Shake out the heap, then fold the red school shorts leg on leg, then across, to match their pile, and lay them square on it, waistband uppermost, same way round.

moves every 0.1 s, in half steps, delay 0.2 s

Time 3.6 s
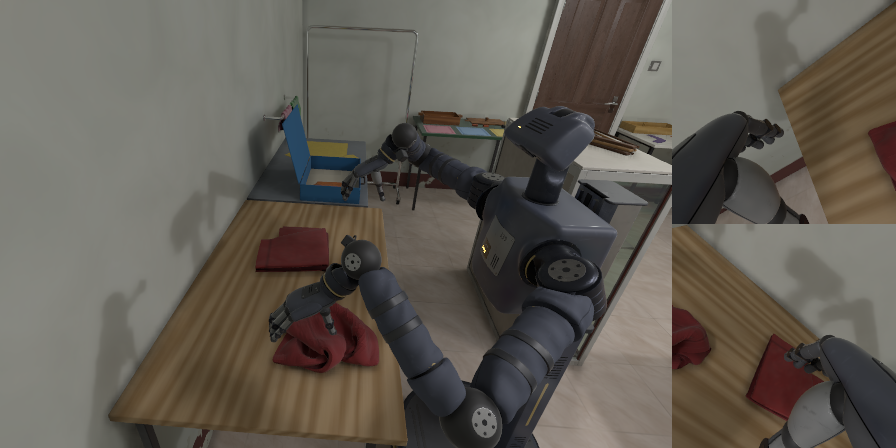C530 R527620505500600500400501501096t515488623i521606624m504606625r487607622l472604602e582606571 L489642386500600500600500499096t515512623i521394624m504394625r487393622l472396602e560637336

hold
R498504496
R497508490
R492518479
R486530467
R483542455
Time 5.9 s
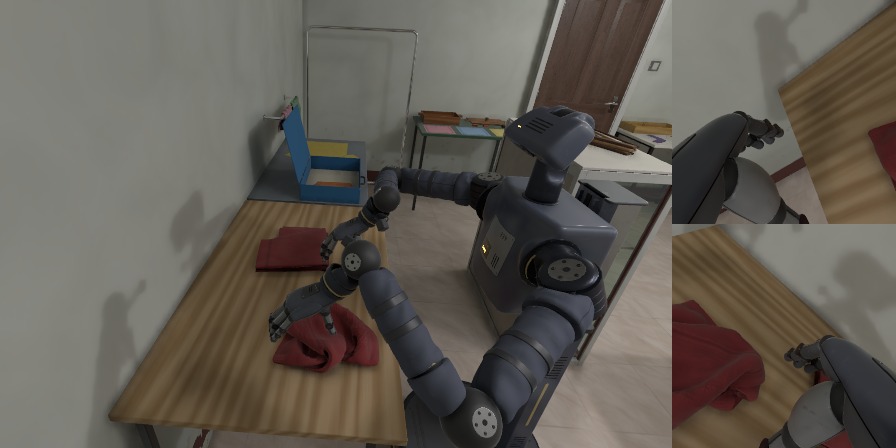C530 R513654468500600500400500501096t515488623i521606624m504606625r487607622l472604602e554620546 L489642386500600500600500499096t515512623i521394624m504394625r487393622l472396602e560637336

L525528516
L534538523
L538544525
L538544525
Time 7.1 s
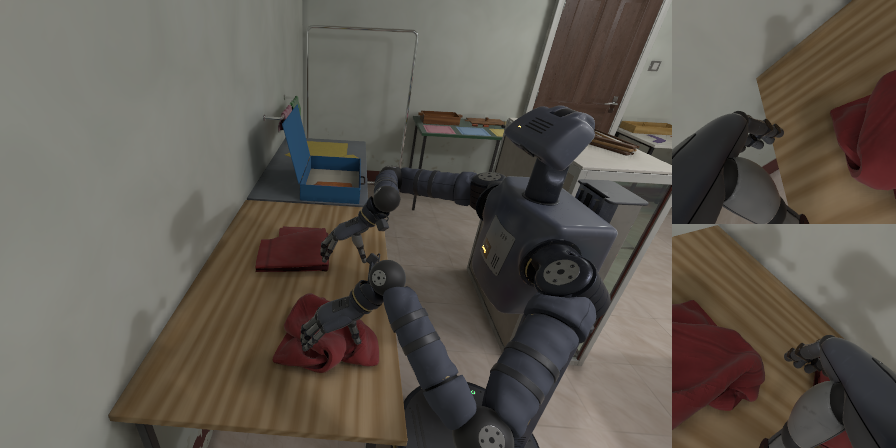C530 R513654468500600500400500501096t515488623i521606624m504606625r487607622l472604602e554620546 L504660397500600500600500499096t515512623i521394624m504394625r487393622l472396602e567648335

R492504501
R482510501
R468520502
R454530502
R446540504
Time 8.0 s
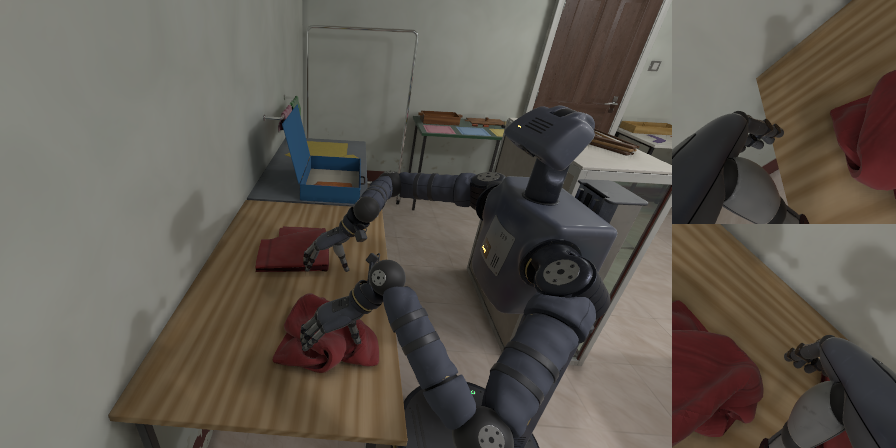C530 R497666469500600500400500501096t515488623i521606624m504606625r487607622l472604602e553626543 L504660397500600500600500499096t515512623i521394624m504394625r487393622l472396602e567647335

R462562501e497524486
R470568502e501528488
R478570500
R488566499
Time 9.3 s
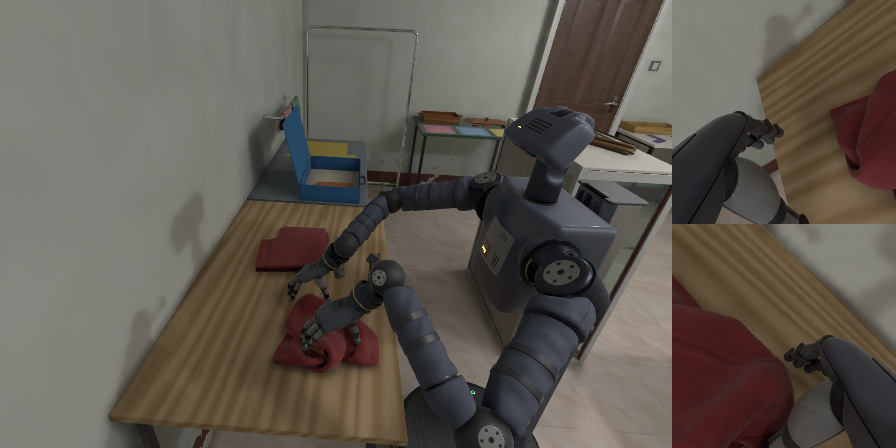C530 R487693469500600500400500501096t515488623i521606624m504606625r487607622l472604602e554638538 L504660397500600500600500499096t515512623i521394624m504394625r487393622l472396602e567648335

Ri500495501m500495500r500495500l500497502
Rt500507500i500494500m500495500r500495500l500496502
Rt500506500m500495500r500495500
Rt500506500i500496500m500495500r500495500l500497502
Rt500505500i500495500m500495500r500495500
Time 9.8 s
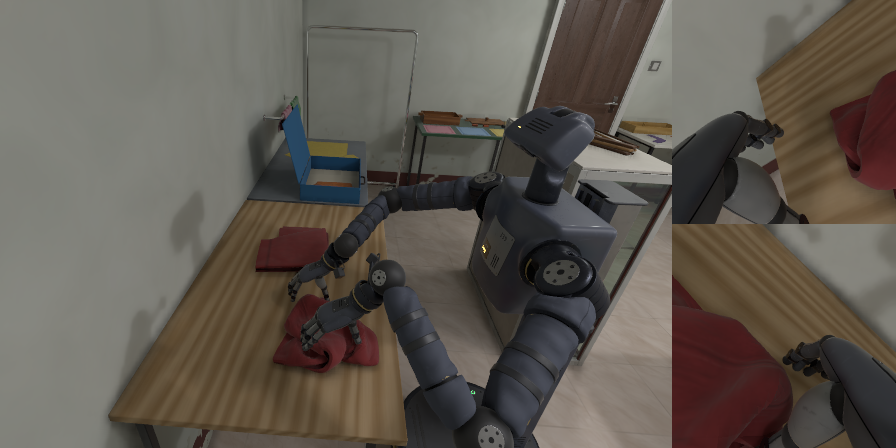C530 R487693469500600500400500501089t515495624i521598626m504600625r488600622l472599605e554638538 L504660397500600500600500499096t515512623i521394624m504394625r487393622l472396602e567648335

Rt500506500i500495500m500495500r500495500l500498501
Rt500506500i500495500m500495500r500495500l501495502
Rt500506500i500495500m500495500r500495500l500495502
Rt500506500i500495500m500495500r500495500
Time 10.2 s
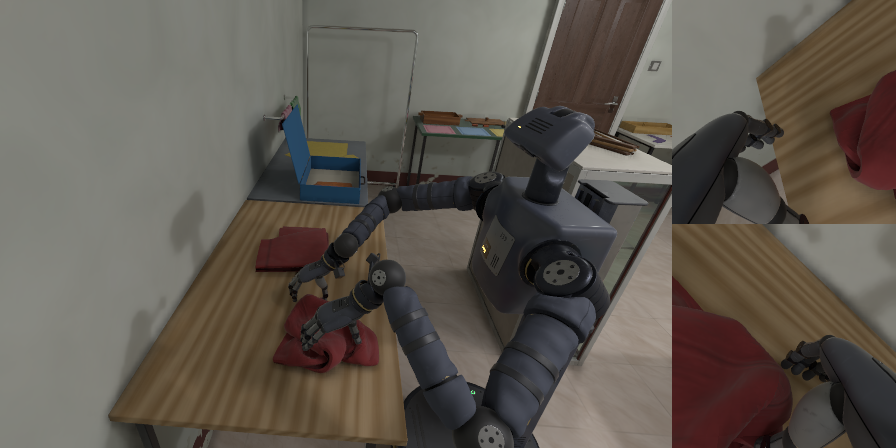C530 R487693469500600500400500501074t515503624i521591625m504593625r488593622l472595607e554638538 L504660397500600500600500499096t515512623i521394624m504394625r487393622l472396602e567648335

Rt500505500i500495500m500495500r500495500l500496501
Rt500505500i500495500m500495500r500495500l500493501
Rt500505500i500495500m500495500r500495500
Rt500505500i500495500m500495500r500495500l500494500
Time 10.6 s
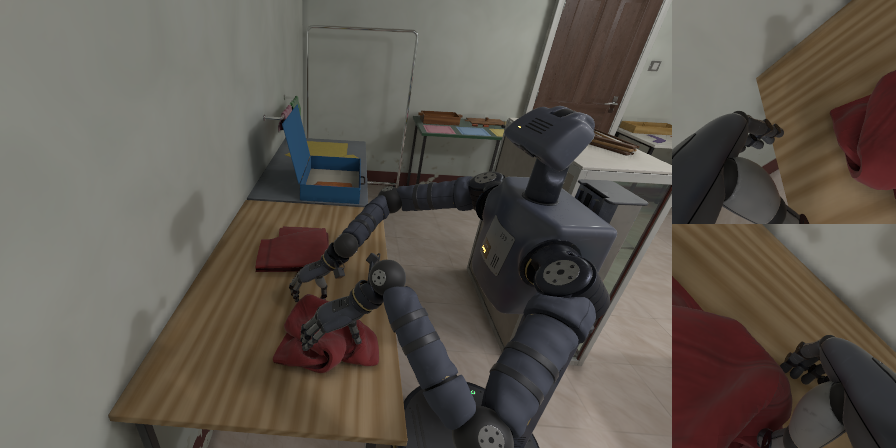C530 R487693469500600500400500501063t515508624i521586625m504587625r488587622l472590609e554638538 L504660397500600500600500499096t515512623i521394624m504394625r487393622l472396602e567648335

Rt500504500i500495500m500495500r500495500l500495500
Rt500504500i500495500m500495500r500495500l500495500
Rt500504500i500495500m500495500r500495500l500495500
Rt500504500i500495500m500495500r500495500l500495500
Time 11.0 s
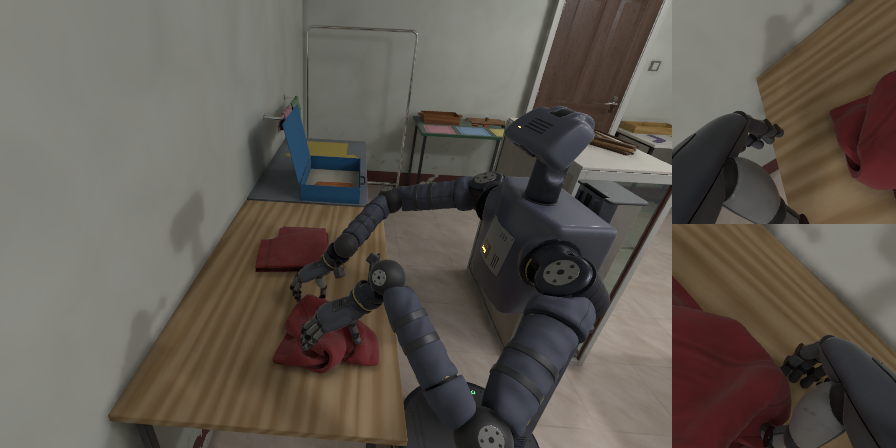C530 R487693469500600500400500501052t515514624i521580625m504581625r488581622l472582609e554638538 L504660397500600500600500499096t515512623i521394624m504394625r487393622l472396602e567648335

Rt500504500i500495500m500495500r500495500l500495500
Rt500504500i500495500m500495500r500495500l500495500
Rt500504500i500495500m500495500r500495500l500495500
Rt500504500i500495500m500495500r500495500l500495500
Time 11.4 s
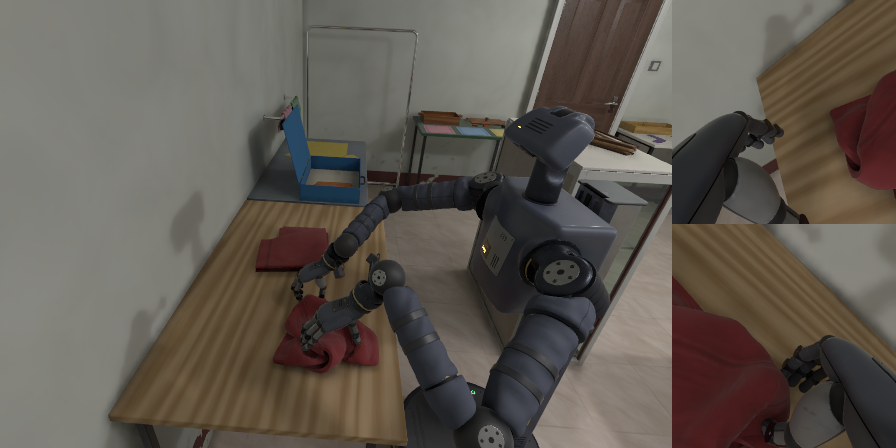C530 R487693469500600500400500501042t515518624i521574625m504575625r488575622l472575609e554638538 L504660397500600500600500499096t515512623i521394624m504394625r487393622l472396602e567648335

Rt500504500i500495500m500495500r500495500l500495500
Rt500504500i500495500m500495500r500495500l500495500
Rt500504500i500494500m500495500r500495500l500495500
Rt500504500i500494500m500495500r500495500l500495500
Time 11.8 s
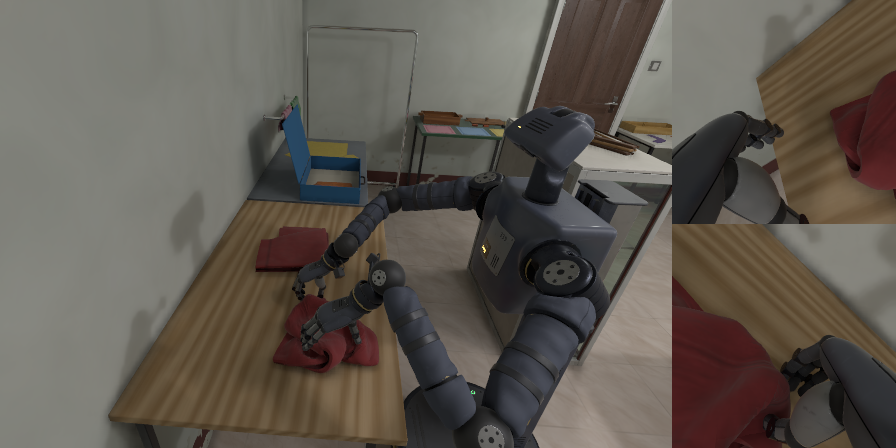C530 R487693469500600500400500501030t515523624i521568626m504568625r488568622l472568609e554638538 L504660397500600500600500499096t515512623i521394624m504394625r487393622l472396602e567648335

Rt500504500i500494500m500495500r500495500l500495500
Rt500505500i500494500m500495500r500495500l500495500
Rt500505500i500494500m500495500r500495500l500495500
Rt500505500i500493500m500495500r500495500l501495500
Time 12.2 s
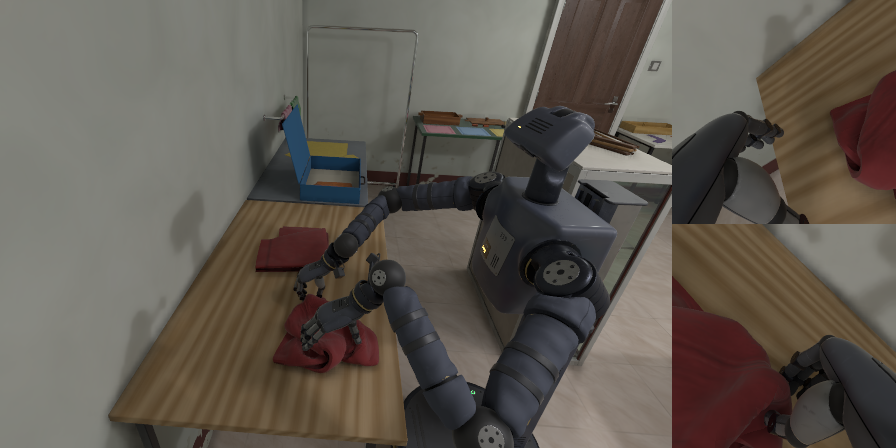C530 R487693469500600500400500501021t515527624i521562626m504563625r488563622l472563609e554638538 L504660397500600500600500499096t515512623i521394624m504394625r487393622l472396602e567648335

Rt499505500i500493499m500495500r500495500l501494500
Rt499505500i500492499m500495500r500495500l500495500
Rt499506500i500493499m500495500r500495500l500495500
Rt500506500i500494499m500494500r500495500l500495500
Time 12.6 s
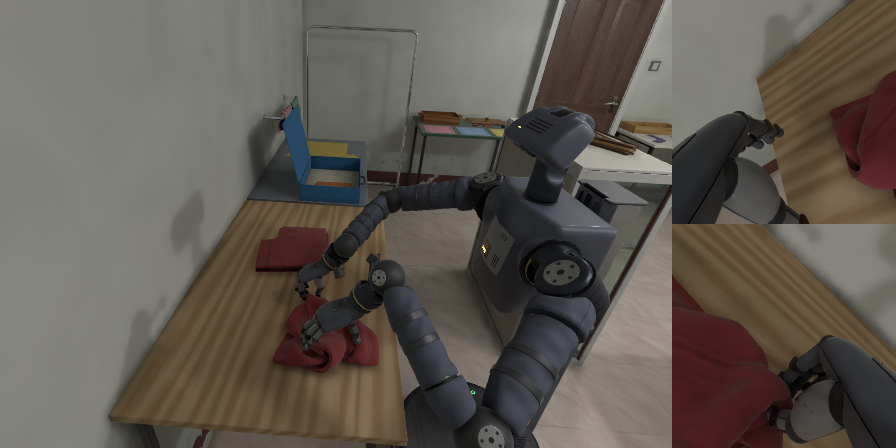C530 R487693469500600500400500501009t515532625i521555626m504557626r488557622l473556609e554638538 L504660397500600500600500499096t515512623i521394624m504394625r487393622l472396602e567648335

Rt500507499i500494498m500494499r500495500l500495500
Rt500509499m500494499r500495500l500496500
Rt500511497i499494498m500497498r500495500
Rt502527490i498486495m500493496
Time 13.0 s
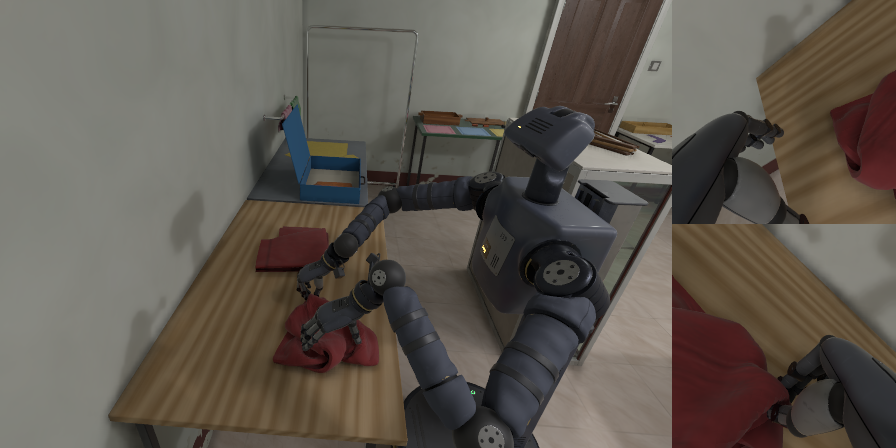C530 R487693469500600500400500501004t515533626i521552626m504552626r488551622l472550609e554638538 L504660397500600500600500499096t515512623i521394624m504394625r487393622l472396602e567648335

Rt505540480i497477490m501489494
Rt506544476i497474487m501487493
hold
Ri497476488
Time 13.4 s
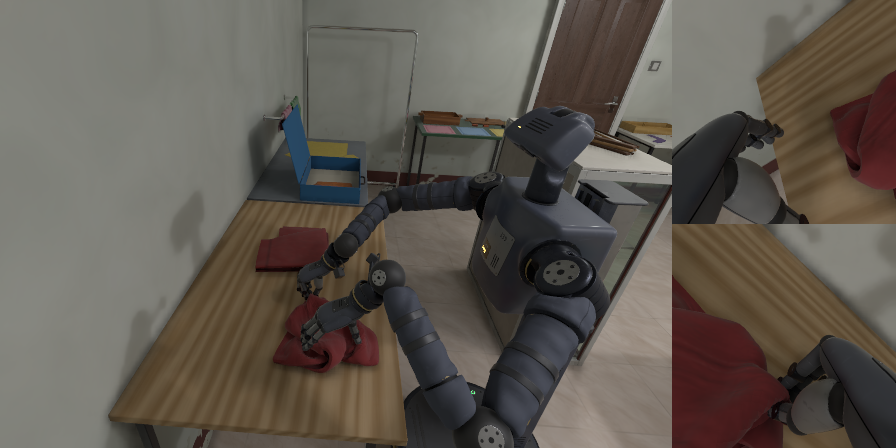C530 R487693469500600500400500501002t515535626i521551626m504552626r488547622l472549609e554638538 L504660397500600500600500499096t515512623i521394624m504394625r487393622l472396602e567648335

hold
Rt506545476i496474487m503487494
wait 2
Rt506546475m504487493
hold
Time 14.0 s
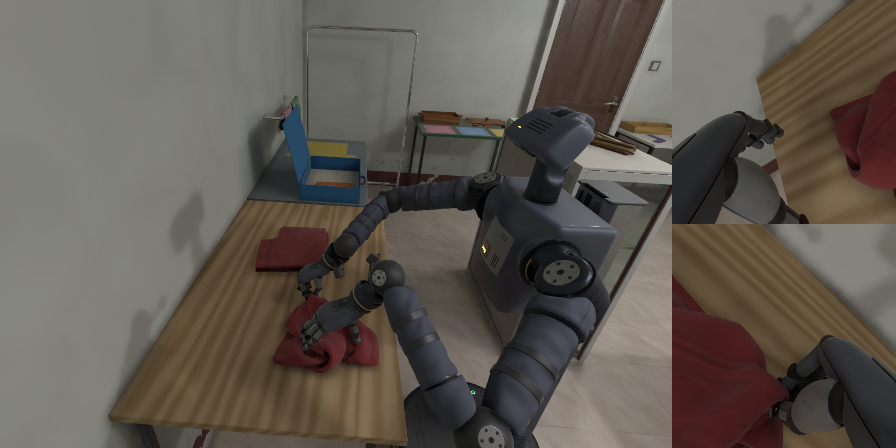C530 R487693469500600500400500501000t515535626i522551626m501550626r488546622l472549609e554638538 L504660397500600500600500499096t515512623i521394624m504394625r487393622l472396602e567648335

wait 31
R500492498 L500498496
R502484498500500502500 L501496492
R502468494500500506500 L501494486
R505456492500500506500 L503492482
R505444490501500508500e494476506 L504488478
R507438488501500510500e492472503 L504486472
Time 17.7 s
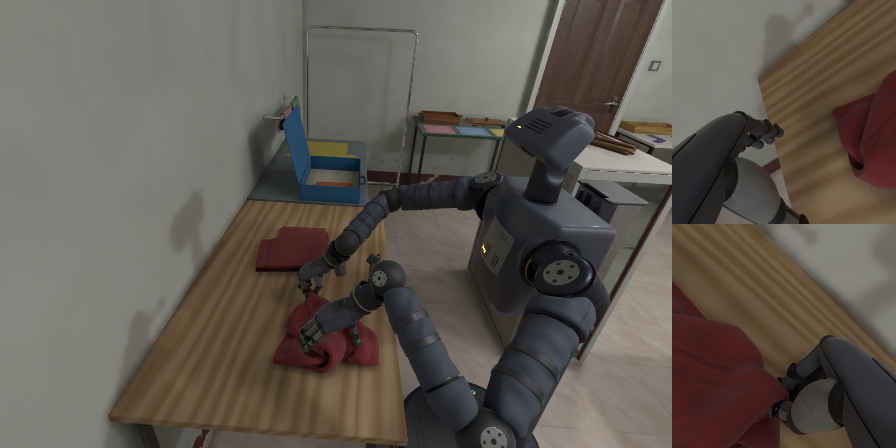C530 R487689468497600500400497501000t515535626i522551626m501550626r488546622l472549609e554636539 L505659395500600500600500499096t515512623i521394624m504394625r487393622l472396602e568647333

R507436488499500510500e494474504 L502486470
R505434488499500508500 L504488472
R505436490501500508500 L504486472
R505436488501500510500 L504486472
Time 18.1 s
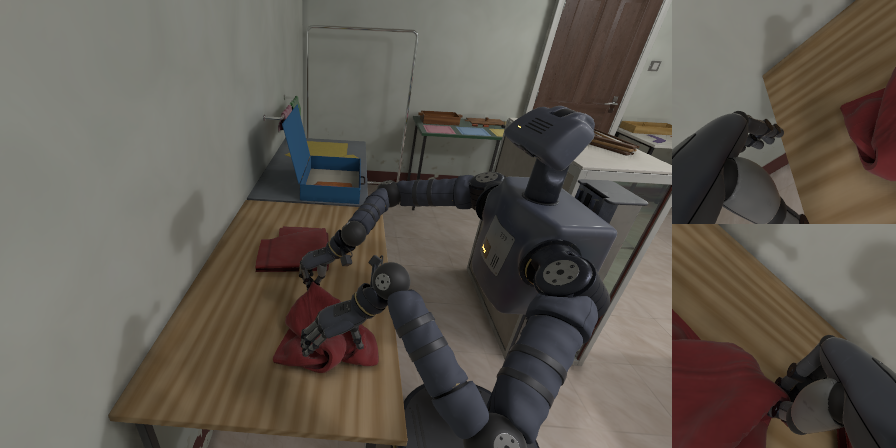C530 R488676466490600500400490501000t515535626i522551626m501550626r488546622l472549609e552630540 L505656389500600500600500499096t515512623i521394624m504394625r487393622l472396602e571644329

R507434488499500510500 L502486472
R507434488499500510500 L504488472
R507436488499500510500e490470495 L504488472
R505436488499500510500e490468495 L504486472
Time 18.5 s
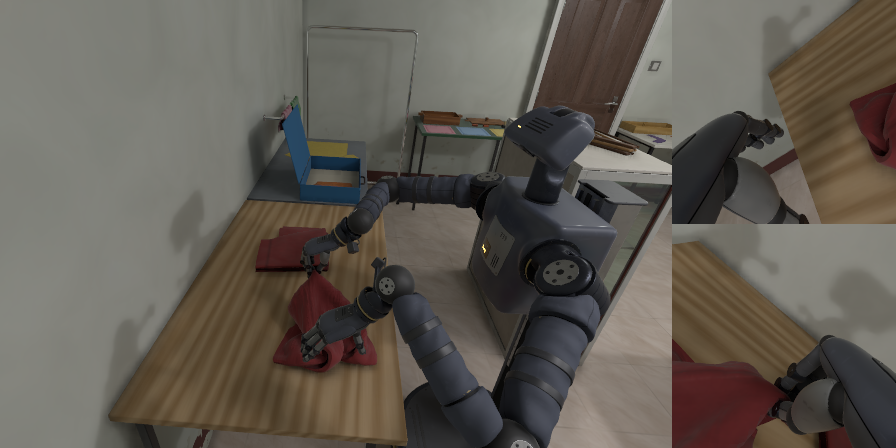C530 R489662464483599500401483501000t515536626i522552626m501550626r488546622l472549609e550626539 L506653383500600500600500499096t515512623i521394624m504394625r487393622l472396602e574642325

R505442490501500508500 L502488474
R505450490501498508500 L502490478
R502464494 L501492486500500502500
R500478498500500502500 L501494492
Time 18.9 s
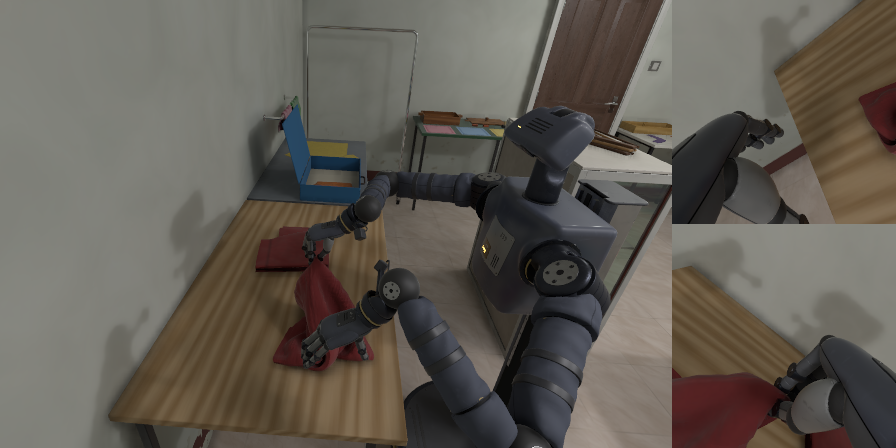C530 R490648461476597501403476500000t516536625i522552626m501550626r488546622l472549609e549620538 L507650376500600500600500499096t515512623i521394624m504394625r487393622l472396602e577640322

R500490500
hold
hold
hold
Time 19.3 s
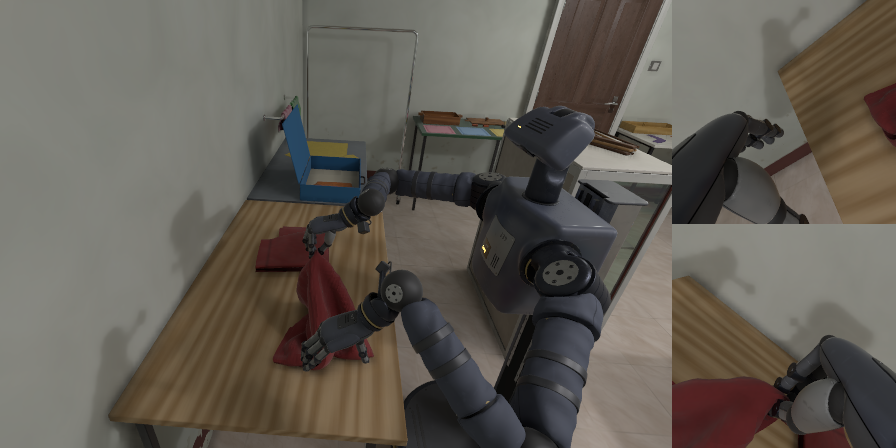C530 R490645461475597501403475500000t516536625i522552626m501550626r488546622l472549609e548619537 L507650375499600500600501499096t515512623i521394624m504394625r487393622l472396602e578640321

R502498500498500502500
hold
R500500500500500500500
R500500500
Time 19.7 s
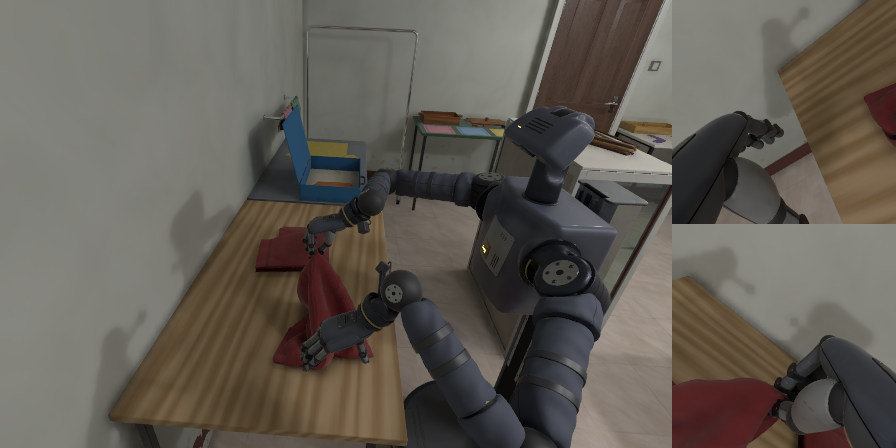C530 R490645460474597500403474501000t515536625i522552626m501550626r488546622l472549609e548619538 L507650375499600500600501499096t515512623i521394624m504394625r487393622l472396602e578640321

hold
hold
hold
hold
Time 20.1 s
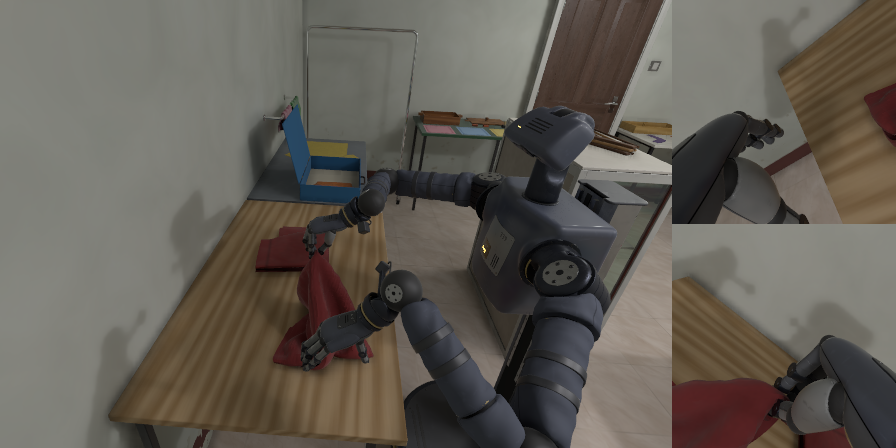C530 R490645460475597500403475500000t516536625i522552626m501550626r488546622l472549609e548619537 L506650375499600500600501499096t515512623i521394624m504394625r487393622l472396602e578640321

hold
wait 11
R500490500500500502500 L502496498502502500500
R500480498500498504500 L504492498504504502500
R502462494499496508500 L506488496508508505500
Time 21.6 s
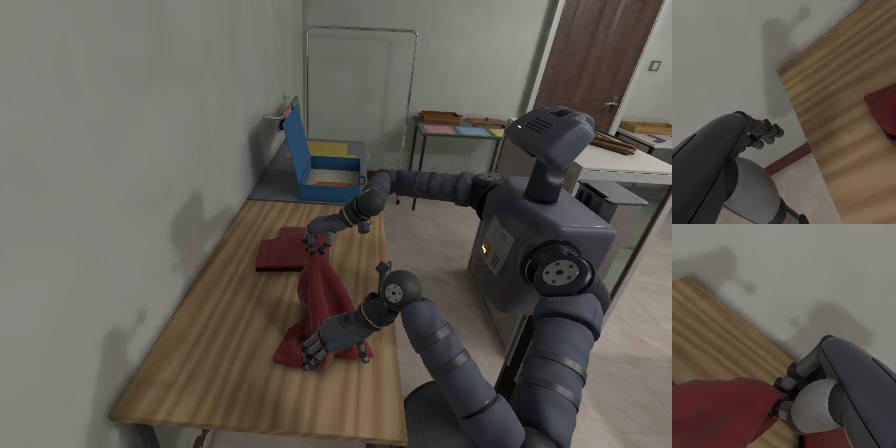C530 R490645460474597500403474501000t516536625i522552626m501550626r488546622l472549609e548619537 L507650375499600500600501499096t515512623i521394624m504394625r487393622l472396602e578640321

R503448492497496510500 L510482495512512507500
R501432490497496512500e496470498 L513476493515514509500
R501426488497494514500e496466498 L513474493517514509500
R501422486499494516500e496466498 L513474491519516509500e544486473
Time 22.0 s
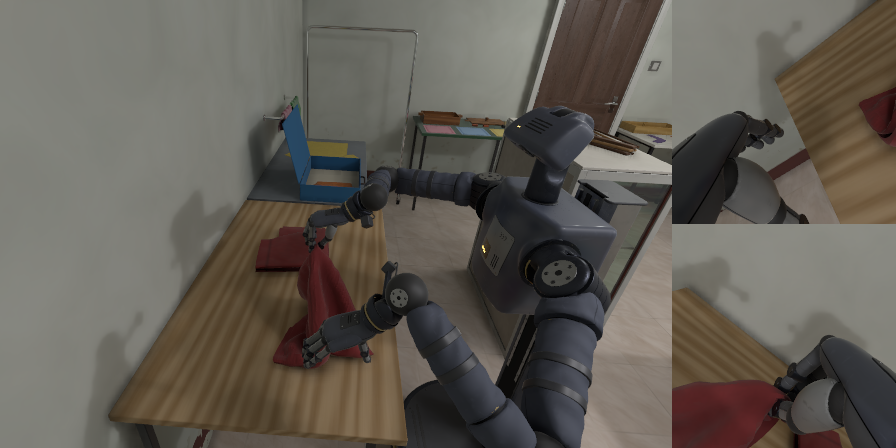C530 R490634459468595498405468498000t516536625i522552626m501550626r488546622l472549609e548615537 L508646375495599509599506491096t515512623i521394624m504394625r487393622l472396602e584638317

R501424488499494516500e496468496 L513474493519516510500e546482473
R501422488497494516500e498470498 L511472493517516509500
R503424488497494514500e498468496 L513474493517516509500
R501422488497494514500 L513474493519516510500
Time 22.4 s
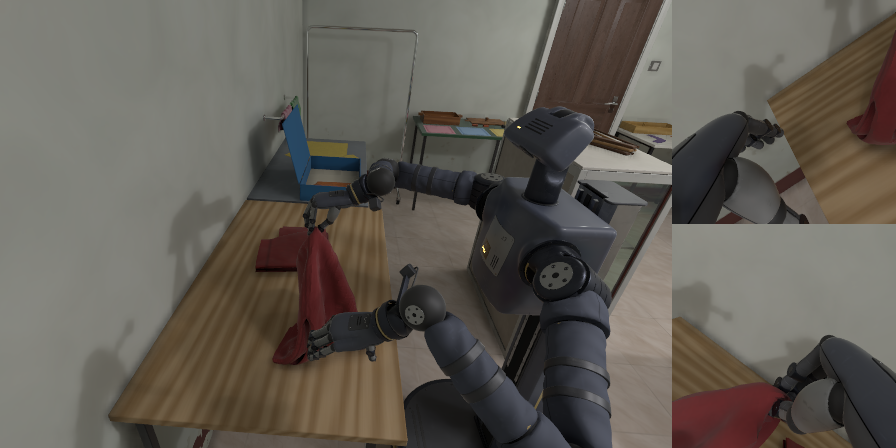C530 R489617456457590495410457494000t516536625i522552626m501550626r488546622l472549609e547608537 L511640374490597523597515481096t515512623i521394624m504394625r487393622l472396602e593635312

R501422488499494516500 L511474493519516509500
R501424490499494516500 L511474493517516511500
R499424490497494516500 L511474493517518511500
R501424490497494516500e501470492 L513474493517516509500
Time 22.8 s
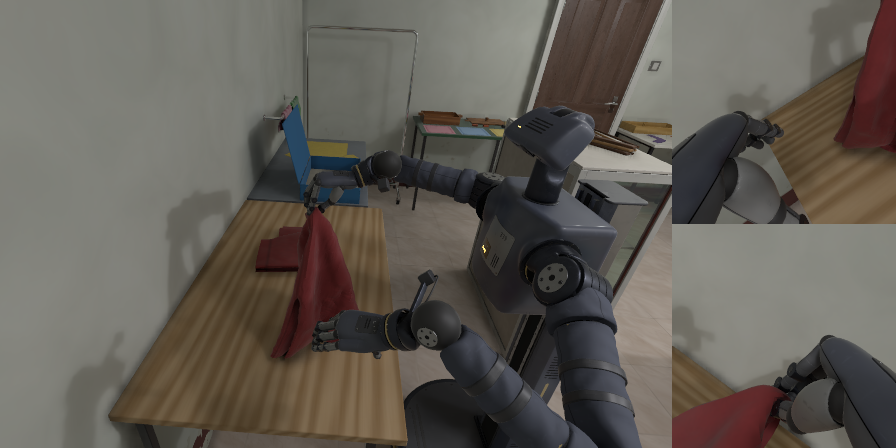C530 R489601453448585492416447491000t516536625i522552626m501550626r488546622l472549609e547601535 L513634373486592537592525472096t515512623i521394624m504394625r487393622l472396602e602633309

R501422488497494516500e502464494 L511474493519516510500
R501422488497494514500 L513474493519516509500
R501424488497494514500 L511474491517516509500
R501424490499494516500 L511476493517516509500
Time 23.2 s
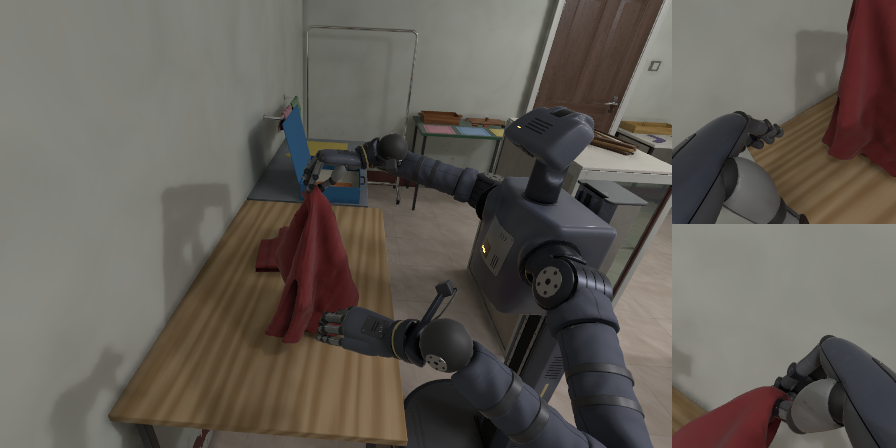C530 R488586451440579489422439489000t516536625i522552626m501550626r488546622l472549609e547595533 L515629372485586549587535466096t515512623i521394624m504394625r487393622l472396602e605637309

R501424490499494516500 L510476495517518509500
R501424488497494516500 L512474495517518509500
R501426488497494516500e505470490 L511474493517516509500
R501432490497494514500 L509478493517514507500
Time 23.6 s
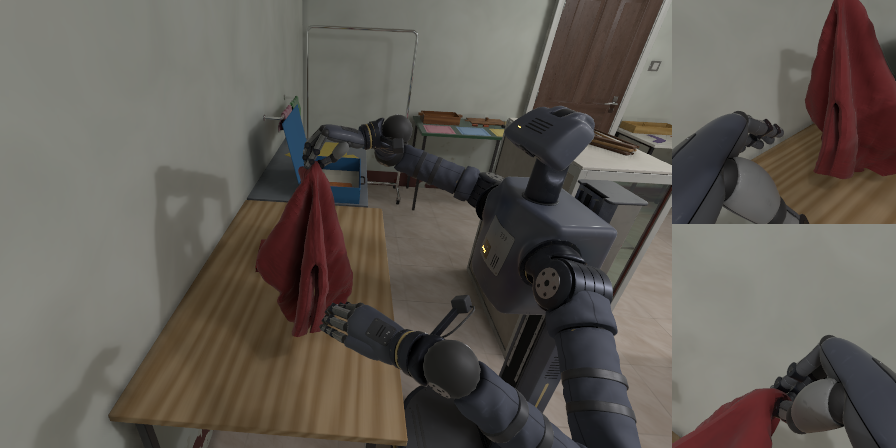C530 R488570448432572485429431486000t516536625i522552626m501550626r488546622l472549609e547589530 L517623371486577562579546460096t515512623i521394624m504394625r487393622l472396602e604644312

R501440492497494512500 L508480497514512507500
R500456496499496508500 L506486498510510507500
R500474498500498506500 L504492498506506504500
R502488500
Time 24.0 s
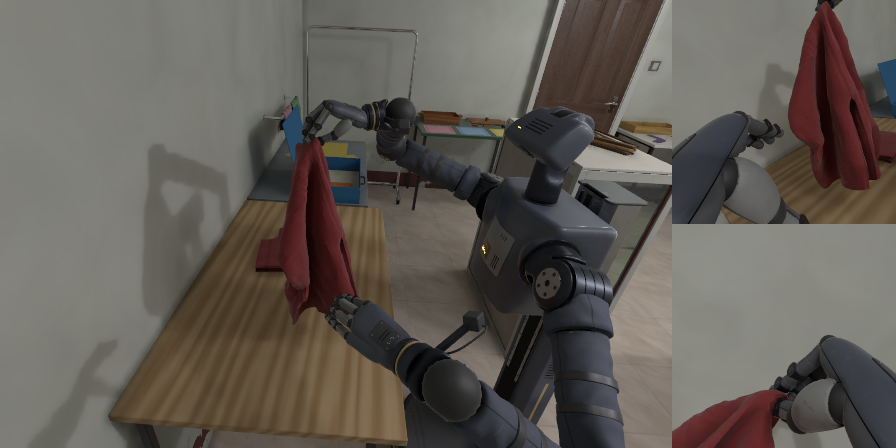C530 R488556446427565481437424484000t516536625i522552626m501551626r488546622l472549609e548584529 L519618370488569571572556459096t515512623i521394624m504394625r487393622l472396602e602649315

R502496500
hold
hold
hold
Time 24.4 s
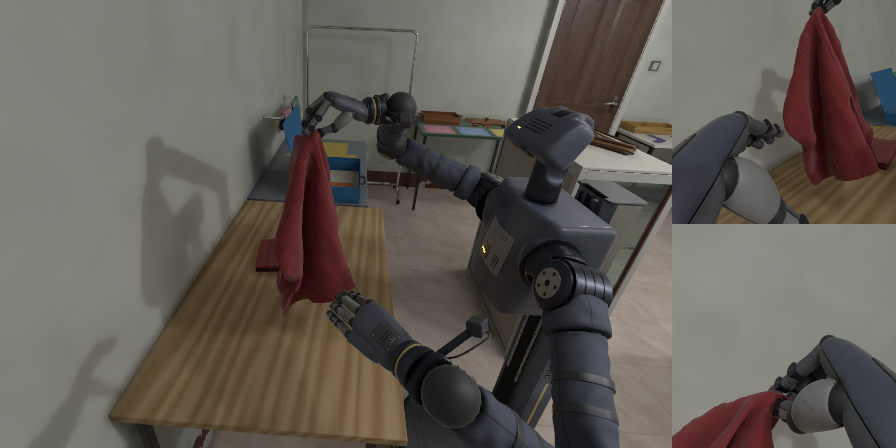C530 R488554446426564480438423484000t516536625i522552626m501550626r488546622l472549609e548584528 L519618370488567573571557458096t515512623i521394624m504394625r487393622l472396602e602649316

hold
hold
hold
hold
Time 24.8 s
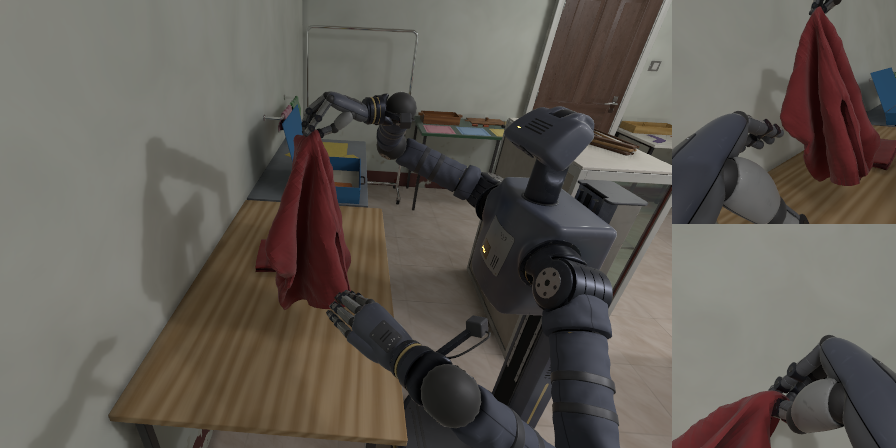C530 R488554446426564480438423484000t516536625i522552626m501550626r488546622l472549609e548584528 L519618370488568573571557458096t515512623i521394624m504394625r487393622l472396602e602649316

hold
hold
hold
hold
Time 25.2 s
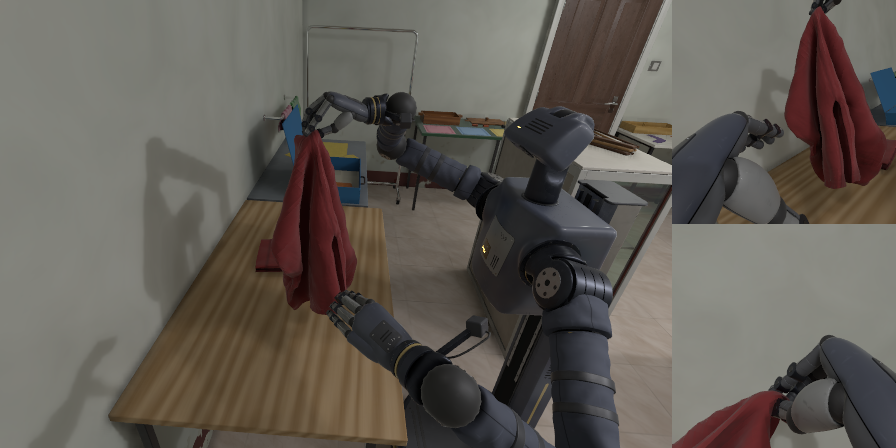C530 R488554446426564480438423484000t516536625i522552626m501550626r488546622l472549609e548584528 L519618370488568573571557458096t515512623i521394624m504394625r487393622l472396602e602649316

hold
hold
hold
hold
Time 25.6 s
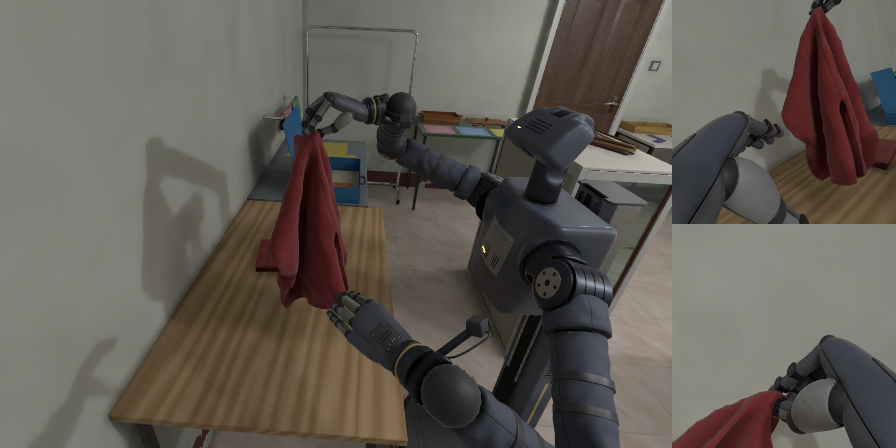C530 R488554446426564480438423484000t516536625i522552626m501550626r488546622l472549609e548584528 L519618370488568573571557458096t515512623i521394624m504394625r487393622l472396602e602649316

hold
hold
hold
hold
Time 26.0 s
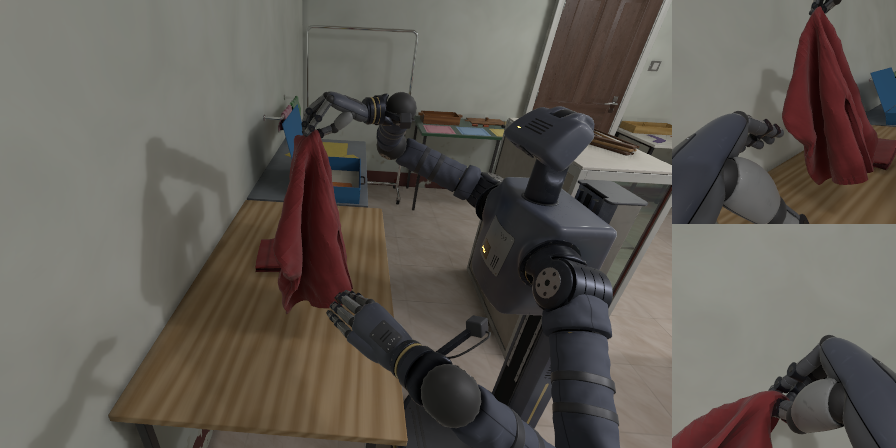C530 R488554446426564480438423484000t516536625i522552626m501550626r488546622l472549609e548584528 L519618370488568573571557458096t515512623i521394624m504394625r487393622l472396602e602649316

hold
hold
hold
hold
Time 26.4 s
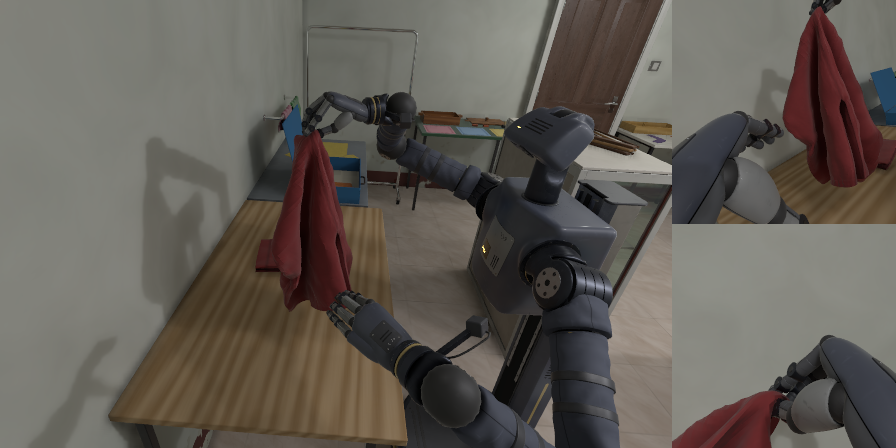C530 R488554446426564480438423484000t516536625i522552626m501550626r488546622l472549609e548584528 L519618370488568573571557458096t515512623i521394624m504394625r487393622l472396602e602649316

hold
hold
hold
hold
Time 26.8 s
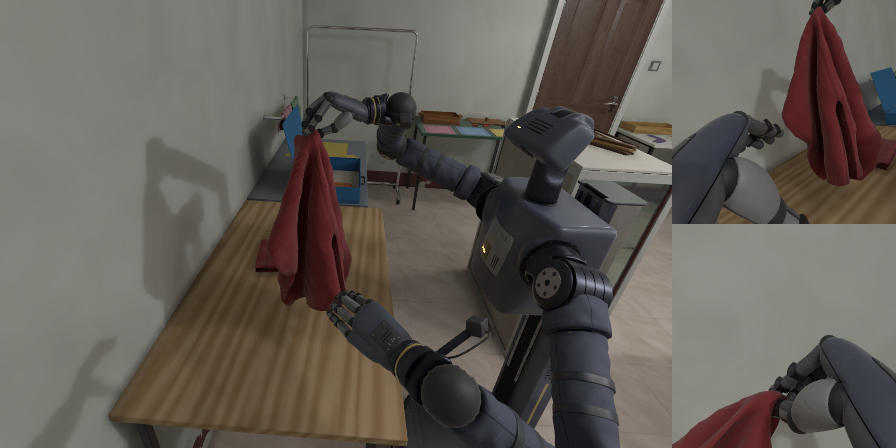C530 R488554446426564480438423484000t516536625i522552626m501550626r488546622l472549609e548584528 L519618370488568573571557458096t515512623i521394624m504394625r487393622l472396602e602649316

hold
hold
hold
hold
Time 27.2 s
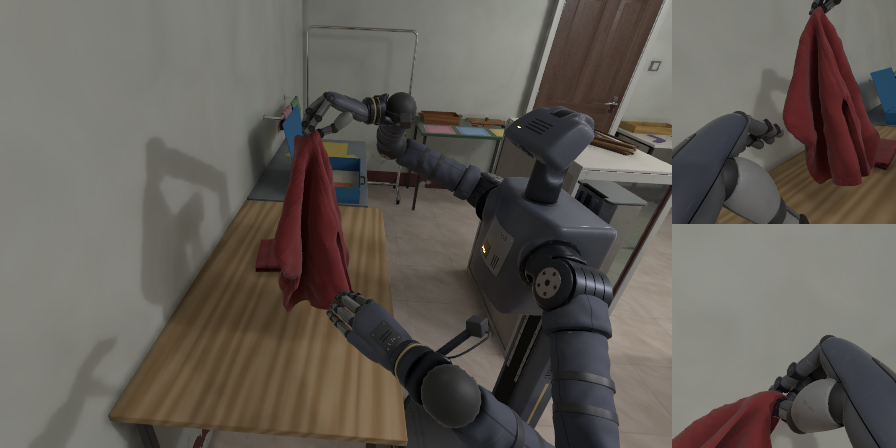C530 R488554446426564480438423484000t516536625i522552626m501550626r488546622l472549609e548584528 L519618370488568573571557458096t515512623i521394624m504394625r487393622l472396602e602649316

hold
hold
hold
hold
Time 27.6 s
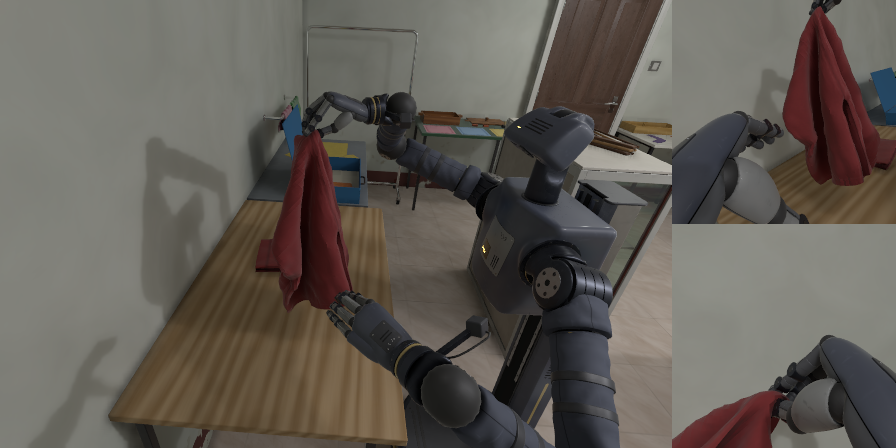C530 R488554446426564480438423484000t516536625i522552626m501550626r488546622l472549609e548584528 L519618370488568573571557458096t515512623i521394624m504394625r487393622l472396602e602649316

hold
hold
hold
hold
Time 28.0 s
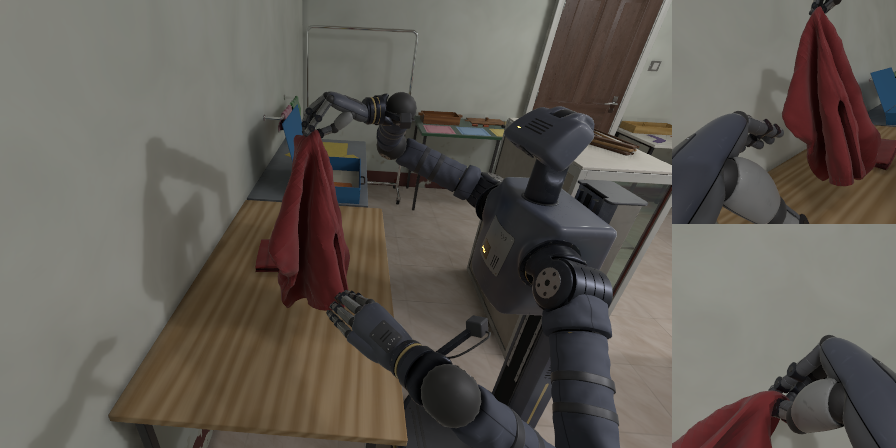C530 R488554446426564480438423484000t516536625i522552626m501550626r488546622l472549609e548584528 L519618370488568573571557458096t515512623i521394624m504394625r487393622l472396602e602649316

hold
hold
hold
hold
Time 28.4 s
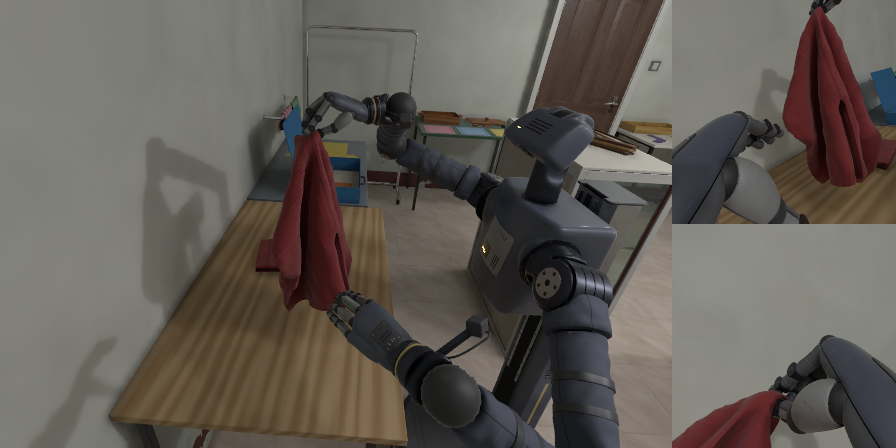C530 R488554446426564480438423484000t516536625i522552626m501550626r488546622l472549609e548584528 L519618370488568573571557458096t515512623i521394624m504394625r487393622l472396602e602649316

hold
hold
hold
hold
